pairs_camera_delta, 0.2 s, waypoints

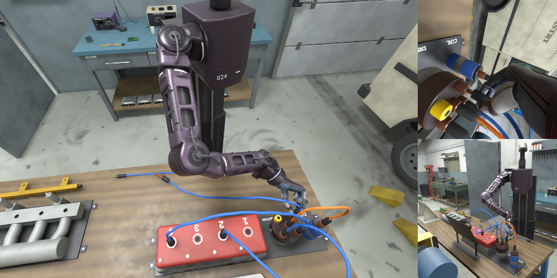R 287 237 621, 14 97 -19, 97 -9 21, 12, tips 13 26 105, 20 51 106, 5 50 104, -8 36 47, -18 35 43. Base. Camera 803, -1 -64 -77

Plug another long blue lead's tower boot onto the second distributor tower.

position x=+0 y=+3 z=+4 rotation rx=+0.3 ry=-0.1 rz=+0.1 grip=-12 thumb thumb_x=+0 thumb_y=+21 thumb_z=-8 index index_x=-2 index_y=-11 index_z=-4 middle middle_x=+0 middle_y=-7 middle_z=-3 ring ring_x=+0 ring_y=+0 ring_z=+0 little little_x=+0 little_y=+0 little_z=+0
